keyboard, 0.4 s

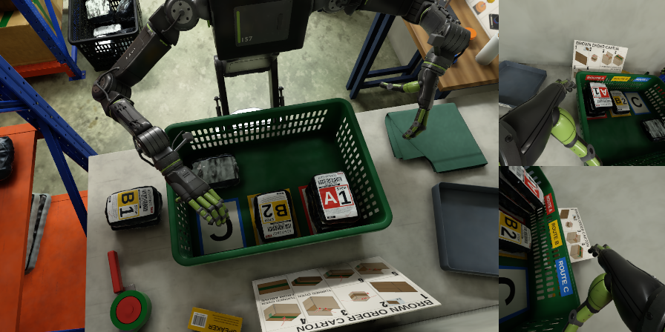R -134 838 238, 8 80 -59, 84 -38 -40, 96, tips 15 -35 107, 21 129 108, 4 129 109, -12 130 105, -30 123 85. L 387 760 503, -72 69 -10, -30 -17 94, 96, tips 15 33 110, 21 -126 111, 4 -126 112, -12 -127 108, -29 -120 89. Base. Camera 1087, -1 91 41, 100 1 0

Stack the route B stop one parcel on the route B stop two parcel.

R> a81 r2 w10 i3 e15 l3
